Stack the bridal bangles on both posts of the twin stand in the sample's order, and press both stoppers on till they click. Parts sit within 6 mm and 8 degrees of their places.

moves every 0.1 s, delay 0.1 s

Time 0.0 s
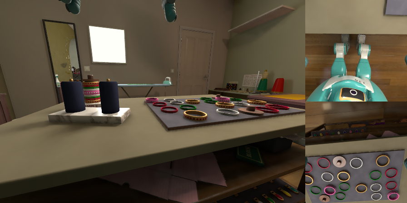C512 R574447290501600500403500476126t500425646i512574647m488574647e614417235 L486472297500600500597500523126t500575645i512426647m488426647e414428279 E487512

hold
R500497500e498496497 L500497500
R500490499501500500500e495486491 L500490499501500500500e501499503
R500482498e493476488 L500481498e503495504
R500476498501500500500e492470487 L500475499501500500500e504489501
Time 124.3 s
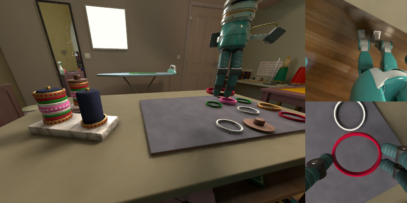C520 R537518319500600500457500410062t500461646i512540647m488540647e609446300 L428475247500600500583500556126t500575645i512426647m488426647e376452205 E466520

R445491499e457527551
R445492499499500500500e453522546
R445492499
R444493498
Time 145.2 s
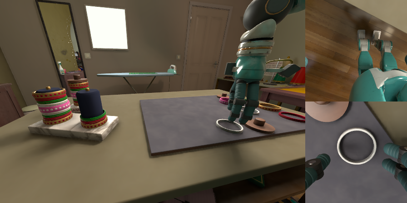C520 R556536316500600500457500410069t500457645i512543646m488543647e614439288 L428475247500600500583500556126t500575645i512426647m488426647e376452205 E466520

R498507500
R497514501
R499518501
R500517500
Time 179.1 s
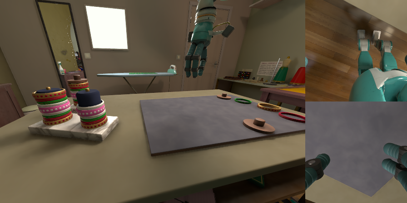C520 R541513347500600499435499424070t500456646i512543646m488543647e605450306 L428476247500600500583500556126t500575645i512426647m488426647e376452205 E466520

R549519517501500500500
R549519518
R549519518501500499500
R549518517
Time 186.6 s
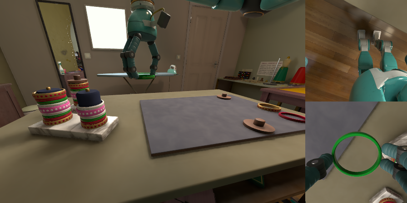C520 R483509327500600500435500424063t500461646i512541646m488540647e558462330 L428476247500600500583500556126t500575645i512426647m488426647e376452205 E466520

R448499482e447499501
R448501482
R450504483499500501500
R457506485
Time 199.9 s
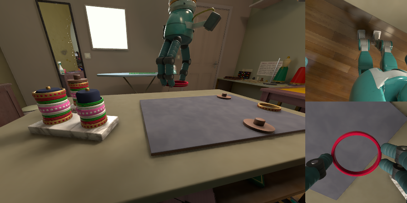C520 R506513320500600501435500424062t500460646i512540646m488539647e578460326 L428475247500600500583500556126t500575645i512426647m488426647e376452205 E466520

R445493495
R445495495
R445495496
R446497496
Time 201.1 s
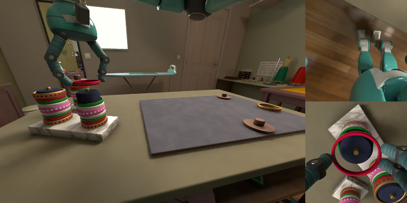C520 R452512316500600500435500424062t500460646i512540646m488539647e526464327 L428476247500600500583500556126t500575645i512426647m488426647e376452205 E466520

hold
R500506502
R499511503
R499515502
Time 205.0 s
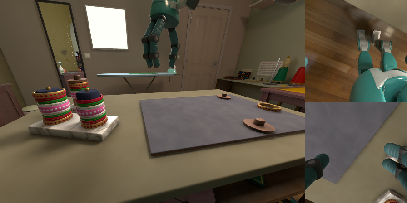C520 R509503328500600500435500424072t500455646i512544647m488544647e587455321 L428475247500600500583500556126t500575645i512426647m488426647e376452205 E466520

R554511511
R554512510
R553513511
R553514511
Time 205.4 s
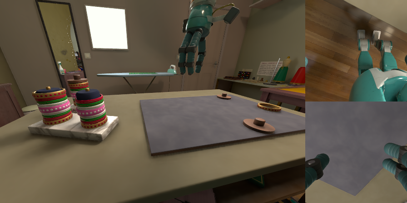C520 R533509333500600500435500424072t500455646i512544647m488544647e606448304 L428475247500600500583500556126t500575645i512426647m488426647e376452205 E466520

R553514511
R553514511
R553515511e514485469
R553516511501500500500
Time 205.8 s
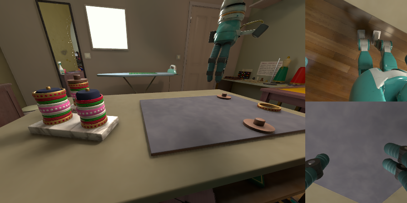C520 R556515337500600500435499424072t500455646i512544647m488544647e614440289 L428475247500600500583500556126t500575645i512426647m488426647e376452205 E466520

R553516512
R553516511
R552516511
R553517511501500499500
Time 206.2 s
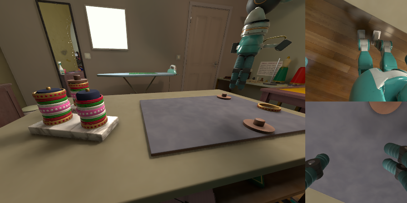C520 R579522342499600500435499424072t500455646i512544647m488544647e616436281 L428476247500600500583500556126t500575645i512426647m488426647e376452205 E466520

R553518511
R553518511e503505499
R552517511
R551517511
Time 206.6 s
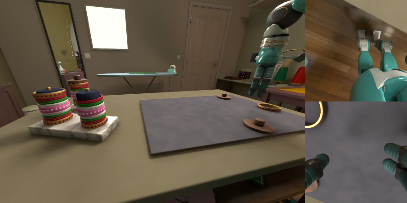C520 R602530346500600500435500424072t500455646i512544647m488544647e617438281 L428476247500600500583500556126t500575645i512426647m488426647e376452205 E466520

R549516510
R540513508501500499500
R528509506
R514504503
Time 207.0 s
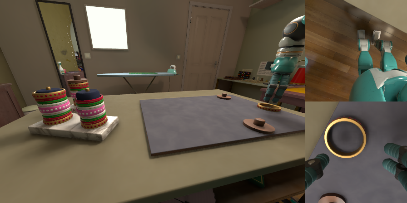C520 R621536350500600500435500424072t500455646i512544647m488544647e617441285 L428476247500600500583500556126t500575645i512426647m488426647e376452205 E466520

R504501501
hold
hold
R499507500
R499514500
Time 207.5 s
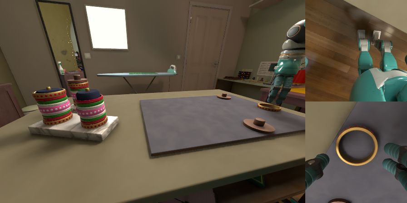C520 R623537351500600500435500424072t500455646i512544647m488544647e617441285 L428476247500600500583500556126t500575645i512426647m488426647e376452205 E466520

R499517500
R500516501
R500514500
R500510500
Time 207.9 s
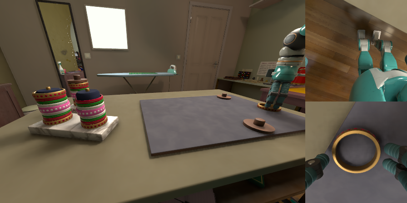C520 R623544351500600500435500424072t500455646i512544647m488544647e616443288 L428476247500600500583500556126t500575645i512426647m488426647e376452205 E466520

R500505500500501500500
hold
hold
Rt500504500i500496500m500496500
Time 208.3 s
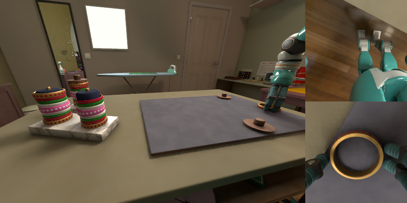C520 R623546351500600500434500425071t500455646i512544647m488543647e616444289 L428476247500600500583500556126t500575645i512426647m488426647e376452205 E466520

Ri500495500m500495500
Rt500505500i500495500
Rt500505500i500495500m500495500
Rt500501500i500499500m500499500
Rt500504500i500497500m500497500
R500499500t500504499
R495493499t500505499
R488485497m500496499
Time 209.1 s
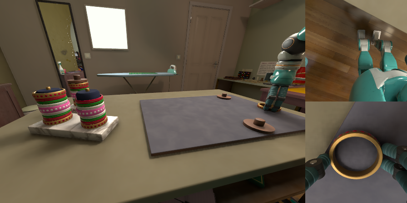C520 R623546350500600500434500425065t500458646i512540647m488540647e616443288 L428476247500600500583500556126t500575645i512426647m488426647e376452205 E466520

R472481494e504492486
R458481491
R449483490
R447485489499499501500
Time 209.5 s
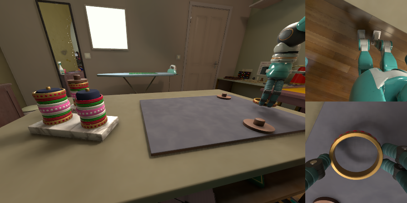C520 R609538348501600501434501425064t500459645i512540647m488540646e617439283 L428476247500600500583500556126t500575645i512426647m488426647e376452205 E466520

R446486489
R446486489
R446487488e499503505
R445488488499500500500e499507510
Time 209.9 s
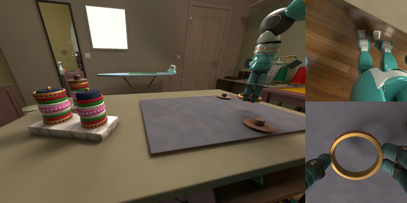C520 R586532343500600501435501424064t500459645i512540647m488540646e616438283 L428476247500600500583500556126t500575645i512426647m488426647e376452205 E466520

R445489489
R446490489
R446490489i500496500
R446489489499500501500
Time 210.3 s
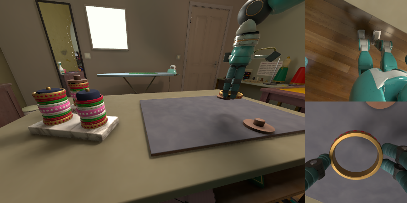C520 R562527338501600501435501424064t500459645i512540647m488540646e613442291 L428476247500600500583500556126t500575645i512426647m488426647e376452205 E466520

R446489489
R446490489
R446491489
R446491489499500500500
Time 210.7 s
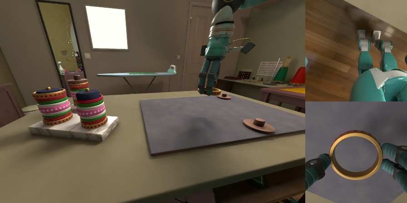C520 R539522334500600501435500424064t500458645i512540647m488540646e605451306 L428476247500600500583500556126t500575645i512426647m488426647e376452205 E466520

R445491489e463519537
R445491490e457515535
R446491489
R446492489
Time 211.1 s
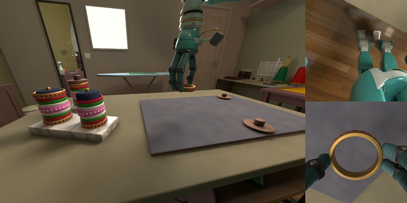C520 R515518329500600500435500424064t500458645i512540647m488540646e587458321 L428476247500600500583500556126t500575645i512426647m488426647e376453205 E466520

R445491489
R445492490
R446493490
R446493489499500500500
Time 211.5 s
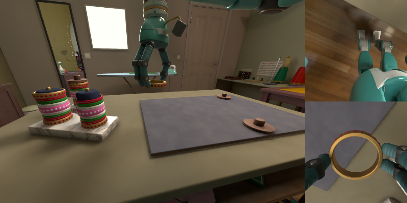C520 R491514324500600501435501424064t500458645i512540647m488540646e563462330 L428476247500600500583500556126t500575645i512426647m488426647e376452205 E466520

R445493489
R445494489e444497500
R445495490
R448497490
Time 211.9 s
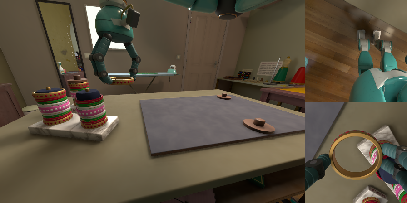C520 R467512319501600500435500424064t500458645i512540647m488540646e538462330 L428476247500600500583500556126t500575645i512426647m488426647e376452205 E466520

R459500492
R473503495
R487503498
hold
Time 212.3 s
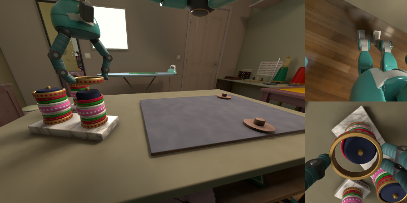C520 R452512316501600500435501424064t500458645i512540647m488540646e526462327 L428475247500600500583500556126t500575645i512426647m488426647e377452205 E466520

R500500500500500501500
hold
R500501500
R500506500
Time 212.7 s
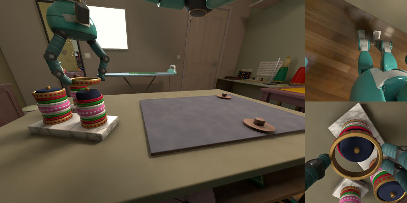C520 R451512316500600500435500424064t500458645i512540647m488540646e526462327 L428475247500600500583500556126t500575645i512426647m488426647e376452205 E466520

R500511499
R500513499
R500513500
R500514500
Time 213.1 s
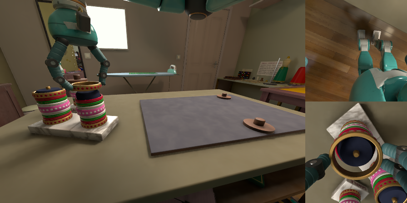C520 R451516316500600500435500424064t500458645i512540647m488540646e526465328 L428475247500600500583500556126t500575645i512426647m488426647e376452205 E466520

R500515500
R500510500
hold
hold
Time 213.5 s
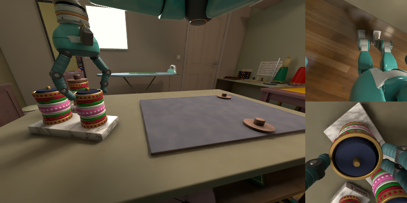C520 R451521316500600500435500424064t500459645i512540647m488540646e526467328 L428475247500600500583500556126t500575645i512426647m488426647e376452205 E466520

Rt500502500i500498500m500498500
Rt500501500i500500501m500500501
Rt500498500i500502500m500502500
Rt500497500i500503500m500503500
Rt500497500
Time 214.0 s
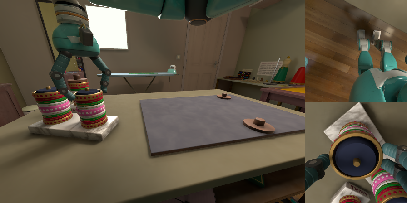C520 R451521316500600500435500424069t500456645i512542647m488542647e526467328 L428475247500600500583500556126t500575645i512426647m488426647e376452205 E466520

hold
R500499500
R500498500m500501500
R500492500
R500484500
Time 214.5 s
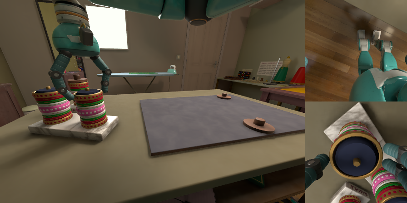C520 R451520316500600500435500424071t500455645i512543647m488543647e526467328 L428475247500600500583500556126t500575645i512426647m488426647e376452205 E466520

R507478501
R520476504
R535480507
R547489508
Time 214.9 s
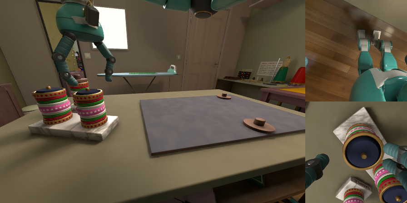C520 R459510318500600500435500424071t500455645i512543647m488543647e534462329 L428475247500600500583500556126t500575645i512426647m488426647e376452205 E466520

R553498508
R555503508
R554506507
R554508505500500499500
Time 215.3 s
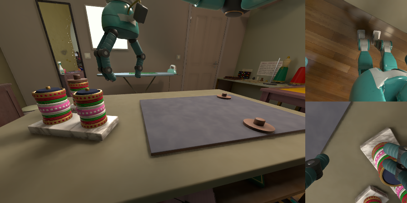C520 R483511321499600500435500424071t500455645i512543647m488543647e558461330 L428475247500600500583500556126t500575645i512426647m488426647e376452205 E466520

R554509504
R554510503
R553511502
R553511501500500500500
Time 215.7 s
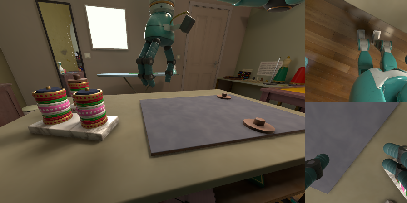C520 R506515323500600500435500424071t500455645i512543647m488543647e582459324 L428475247500600500583500556126t500575645i512426647m488426647e376452205 E466520

R553512500
R553513499
R552513497
R552513496
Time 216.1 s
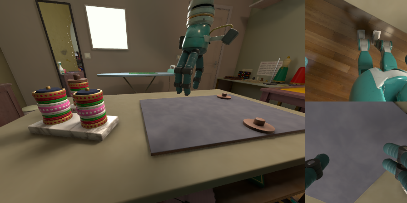C520 R529521322499600500435499424071t500455645i512543647m488543647e603452309 L428475247500600500583500556126t500575645i512426647m488426647e376452205 E466520

R552514495
R552515495501500499500
R552515494e520475454
R552515493e516478455
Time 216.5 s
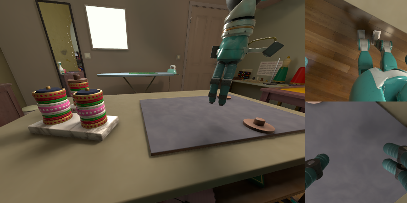C520 R552527320500600500435500424071t500455645i512543647m488543647e614440288 L428475247500600500583500556126t500575645i512426647m488426647e376452205 E466520

R551515492500501500500e511479458
R550515491
R543513491
R533510493
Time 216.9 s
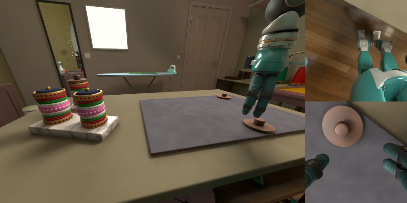C520 R573534316500600500434500425071t500455645i512543647m488543647e617432273 L428475247500600500583500556126t500575645i512426647m488426647e376452205 E466520

R520506496501500500500
R508503499
hold
R500500500
